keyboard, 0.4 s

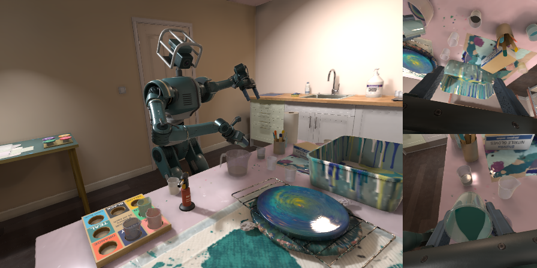R 202 370 1115, 57 63 53, 67 1 -74, 55. L 316 150 1320, 32 86 -39, 77 0 63, 87. Base. Camera 539, -2 26 96, 100 7 0

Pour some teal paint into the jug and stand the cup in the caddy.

R> a4 r1 s3 k18 j19 x7
